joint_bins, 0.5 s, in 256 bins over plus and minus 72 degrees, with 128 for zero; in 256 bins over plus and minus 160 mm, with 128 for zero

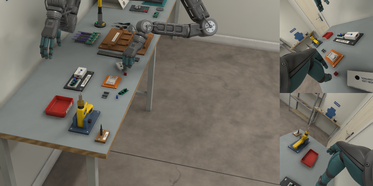R joints 35 5 -11 103 4 -100 12, 609 -184 1038, 0 0 -100, 100 0 0, 96, tips 15 -12 123, 21 106 124, 4 106 125, -13 107 122. L joints 3 43 -48 135 1 -70 45, 364 95 856, 9 -3 -100, -94 33 -9, 11, tips 15 -28 125, 15 -64 126, 7 -43 74, -10 -40 66. Torso joints 378. Base. Camera 1992 475 1869, -80 -15 -57, -22 98 4

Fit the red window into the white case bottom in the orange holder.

128 128 128 128 128 128 128 255 128 128 128 128 128 128 128 128 128 128 128 128 120 115 127 127 102 110 147 22 128 127 129 128 126 129 127 128 128 128 127 128 128 128 128 128
